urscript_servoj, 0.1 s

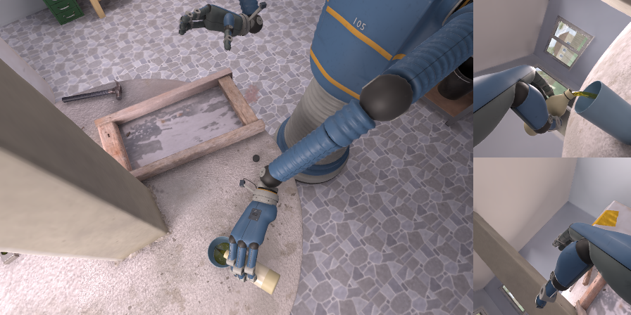R joints 91 62 35 126 -63 94 32, 618 -320 440, 76 63 17, 55 -76 34, 154, tips 26 -17 196, 37 167 199, 7 168 200, -22 168 194. L joints 93 6 15 64 38 67 -52, 948 438 189, 41 63 -66, -73 -21 -65, 57, tips 28 -31 198, 37 -114 200, 7 -115 199, -22 -111 193. Torso joints 402. Camera 975 443 1100, -22 -35 -91, -83 55 -1
servoj([1.5813, 1.0857, 0.6184, 2.2049, -1.1031, 1.6353, 0.5601]) # right
rq_move(0) # right
set_thumb([0.026, -0.017, 0.196]) # right
set_index([0.037, 0.167, 0.199]) # right
set_middle([0.007, 0.168, 0.200]) # right
set_ring([-0.022, 0.168, 0.194]) # right
servoj([1.6245, 0.1011, 0.2599, 1.1113, 0.6679, 1.1731, -0.9069]) # left
rq_move(160) # left
set_thumb([0.028, -0.031, 0.198]) # left
set_index([0.037, -0.114, 0.200]) # left
set_middle([0.007, -0.115, 0.199]) # left
set_ring([-0.022, -0.111, 0.193]) # left
set_torso([0.402])

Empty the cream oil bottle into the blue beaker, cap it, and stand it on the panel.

servoj([1.6171, 0.0722, 0.2452, 1.0854, 0.6978, 1.1875, -0.9930]) # left
rq_move(184) # left
set_thumb([0.029, -0.062, 0.191]) # left
set_index([0.037, -0.096, 0.196]) # left
set_middle([0.007, -0.106, 0.197]) # left
set_ring([-0.022, -0.109, 0.193]) # left
